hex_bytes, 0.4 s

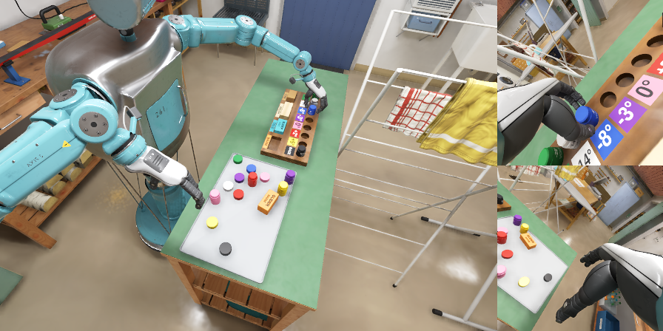R -143 490 307, 0 100 0, 95 0 -32, 96, tips 15 -12 123, 21 106 124, 4 106 125. L 339 740 958, 0 100 -1, -87 0 49, 43, tips 15 -18 124, 24 -76 126, 7 -76 125. Base. Camera 797, 3 78 63, 100 -4 0

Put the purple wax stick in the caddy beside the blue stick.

800800800800800800000800800800800800800800800800AAF78C5FD800800800874800800800800800800800800800800800800
